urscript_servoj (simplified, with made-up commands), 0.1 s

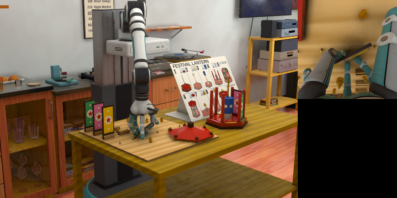R joints 36 72 64 0 43 113, 598 -382 25, 1 0 -100, -85 -52 -1, 31, tips 0 -14 147, 113 -36 129, 17 23 147, -16 22 146, -113 -36 129. Torso joints 826. Base. Camera 1928 -1527 605, -73 65 -24, 67 75 0
servoj([0.6198, 1.2644, 1.1114, 0.0073, 0.7585, 1.9666])
rq_move(205)
set_thumb([0.000, -0.014, 0.147])
set_index([0.113, -0.036, 0.129])
set_middle([0.017, 0.023, 0.147])
set_ring([-0.016, 0.022, 0.146])
set_little([-0.113, -0.036, 0.129])
set_torso([0.826])
set_base([0.000, 0.000, 0.0000])

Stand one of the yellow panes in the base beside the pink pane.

servoj([0.6240, 1.2593, 1.1195, 0.0069, 0.7553, 1.9629])
rq_move(209)
set_thumb([0.000, -0.009, 0.147])
set_middle([0.017, 0.024, 0.147])
set_ring([-0.016, 0.023, 0.146])
set_little([-0.113, -0.037, 0.129])
set_base([0.000, 0.000, 0.0001])
